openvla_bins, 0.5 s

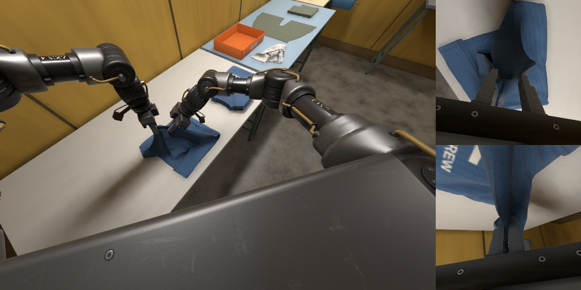R -220 -76 672, -68 52 52, 27 83 -48, 4. L -276 -76 637, 1 50 87, -41 -79 46, 35. Base. Head -15 60. Camera 1491, 0 -50 -87

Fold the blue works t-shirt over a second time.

128 128 128 128 128 128 1 139 129 135 128 138 146 81 128 128 128 128 128
